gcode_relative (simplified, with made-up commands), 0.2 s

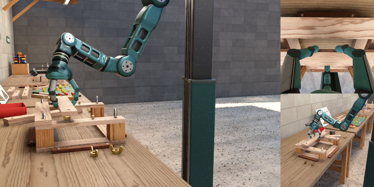R 462 234 127, 0 0 -100, -20 -98 0, 61, tips 0 -35 151, 30 17 151, -40 23 152. Base. Camera 173 1365 306, -2 -99 -13, -100 2 0

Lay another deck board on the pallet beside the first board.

G91 G1 X-0.1 Y-0.5 Z-5.3 A0.0 B0.2 C0.0 S45.9
